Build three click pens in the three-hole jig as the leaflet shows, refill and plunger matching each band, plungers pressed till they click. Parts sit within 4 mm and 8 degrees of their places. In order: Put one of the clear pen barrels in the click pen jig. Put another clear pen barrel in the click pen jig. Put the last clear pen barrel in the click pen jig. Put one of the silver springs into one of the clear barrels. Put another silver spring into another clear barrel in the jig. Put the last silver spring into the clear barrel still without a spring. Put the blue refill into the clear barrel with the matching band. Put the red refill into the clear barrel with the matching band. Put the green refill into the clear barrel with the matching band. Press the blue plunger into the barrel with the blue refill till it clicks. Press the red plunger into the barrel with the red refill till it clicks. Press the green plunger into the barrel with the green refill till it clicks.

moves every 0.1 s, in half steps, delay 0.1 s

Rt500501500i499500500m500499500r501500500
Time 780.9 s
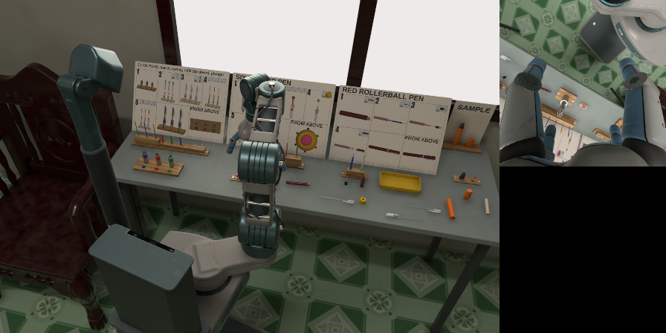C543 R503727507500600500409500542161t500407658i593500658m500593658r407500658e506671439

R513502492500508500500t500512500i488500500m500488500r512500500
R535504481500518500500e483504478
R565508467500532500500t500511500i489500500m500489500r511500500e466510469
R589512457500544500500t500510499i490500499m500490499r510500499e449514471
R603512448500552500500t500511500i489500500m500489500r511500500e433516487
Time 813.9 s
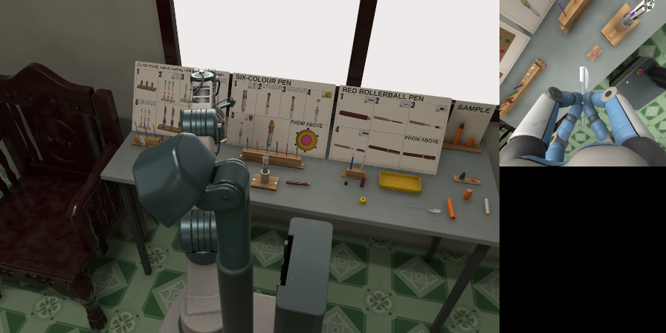C543 R462746549500600503476503403005t500488656i512500656m500512656r488500656e466673475

R435494491546476483500
R428494491551474480500e468444416
R426494490553472476500e481462430
R433494492553474474500e473476444
R428494491552476471500e453490459
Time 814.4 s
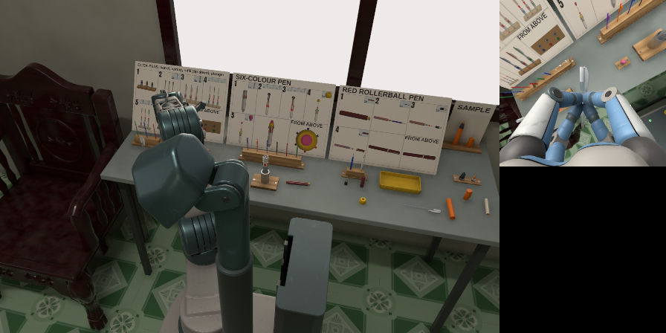C543 R444744548511587548504548412005t500488656i512500656m500512656r489500656e457659456

R421498493552478468500
R425502499551480465500
R426506504550482464500
R424510507551484463500
R422518513550488460500
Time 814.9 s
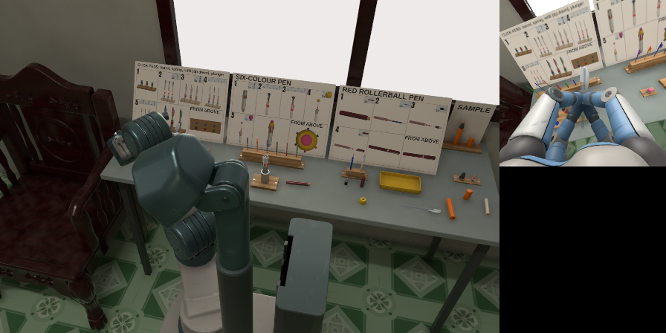C543 R425743549519551584538575446004t500488656i511500656m500512656r489500656e439661451

R421526522550490460500
R425538533547492462500
R435544540541494466500
R457540533532498476500
R477530523519498487500
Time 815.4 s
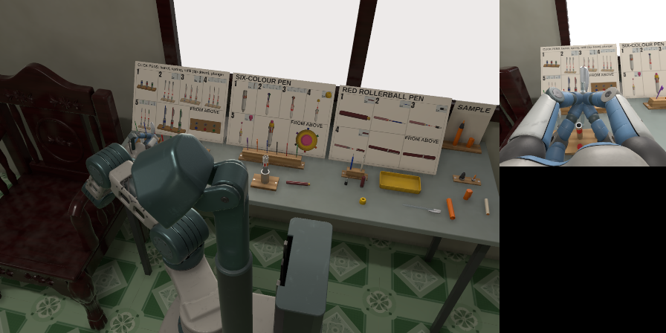C543 R406750557522507597566572480004t500489656i511500656m500512656r489500656e407693459

R492514511510498493500
hold
hold
hold
R501506508
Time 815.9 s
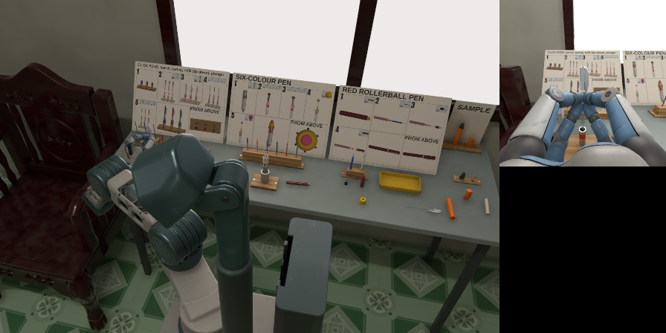C543 R404753559521500598569570485005t500488656i512500656m500512656r489500656e404706461

R503512517
R507522525
R506530526
R503538520
R500544510
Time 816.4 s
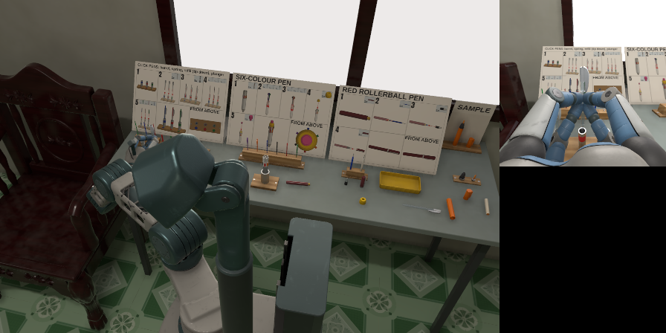C543 R405757564522500598569570485005t500488656i512500656m500512656r489500656e405711463

R499546504
R502546501
R500544500
R500538500
R500528500
